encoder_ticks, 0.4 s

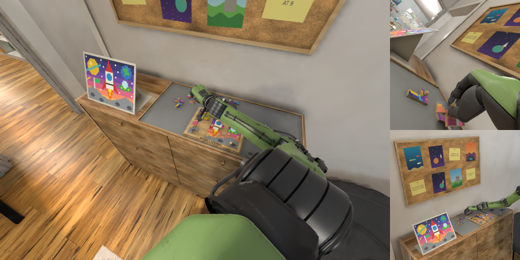R joints -3 51 106 -34 42, 570 -434 84, 59 -26 -77, 78 -5 62, 5, tips 15 37 124, 24 56 125, 6 57 125, -10 41 63. Torso joints 776. Base. Head -40 52. Camera 107 -49 574, 47 -39 -79, -64 -77 0
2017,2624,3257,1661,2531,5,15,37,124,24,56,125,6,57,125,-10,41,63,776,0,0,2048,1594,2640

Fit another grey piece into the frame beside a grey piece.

1827,2877,3242,1962,2682,0,15,40,123,23,55,126,6,56,125,-10,41,63,777,0,0,2048,1594,2640
